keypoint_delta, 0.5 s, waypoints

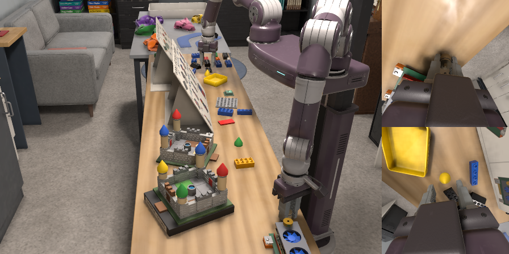R 86 706 1965, 0 100 0, -96 0 29, 50. L 274 753 848, 0 100 -1, 88 0 47, 24. Base. Camera 770, 0 48 88, 100 0 0

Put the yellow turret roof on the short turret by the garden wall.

R501532500497499501505500497 L500453501479500489521500512 B500500500
